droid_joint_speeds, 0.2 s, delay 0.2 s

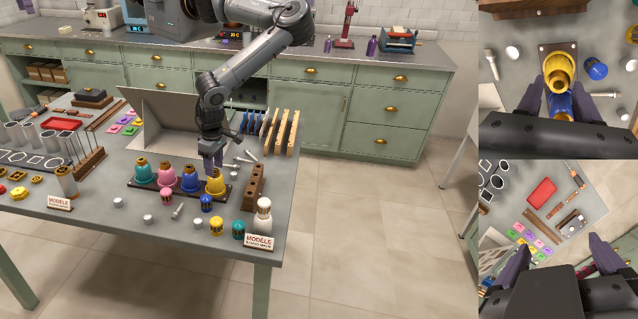R joints -12 137 12 102 -73 43 119, 425 -459 493, 0 0 -100, 0 -100 0, 94. L joints 71 95 -106 120 -58 -15 37, 254 477 112, 0 0 -100, 96 29 0, 45. Torso joints 754. Base. Camera 768 1131 751, -56 -58 -59, -72 69 0

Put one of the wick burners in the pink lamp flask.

[0.00, 0.00, 0.00, 0.00, 0.00, 0.00, 0.00, 0.00, -0.14, 0.44, -0.01, 0.56, 0.06, -0.18, 0.29, 0.66, 0.000, 0.000, 0.000, 0.00]
